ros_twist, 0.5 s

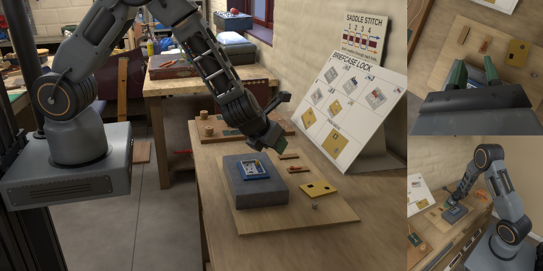R 565 -58 113, 60 35 -72, 50 -86 -1, 36. Base. Camera 268 -790 507, 13 90 -42, 98 -17 -5

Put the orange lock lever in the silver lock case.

twist: {linear: {x: 0.064, y: 0.015, z: -0.016}, angular: {x: -0.07, y: 0.09, z: 0.67}}
gripper: {position: 0.036}
cmd_vel: {linear: {x: 0.000, y: 0.000}, angular: {z: 0.000}}
